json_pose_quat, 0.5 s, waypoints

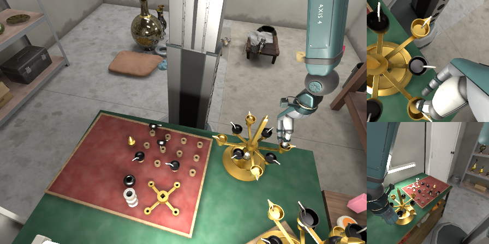R 352 456 129, 57 17 -80, -76 -24 -60, 4, tips 15 33 124, 16 60 126, 6 44 70. Base. Camera 844 251 700, -61 -19 -77, -33 94 3
{"arm": {"position": [0.352, 0.456, 0.129], "rotation": [0.254, -0.763, 0.564, -0.189], "gripper": 0.004, "thumb": [0.015, 0.033, 0.124], "index": [0.016, 0.060, 0.126], "middle": [0.006, 0.044, 0.070]}, "base": [0.000, 0.000, 0.000]}

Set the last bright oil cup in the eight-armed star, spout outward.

{"arm": {"position": [0.351, 0.456, 0.138], "gripper": 0.005, "thumb": [0.015, 0.032, 0.125], "index": [0.015, 0.062, 0.125], "middle": [0.007, 0.044, 0.074]}}
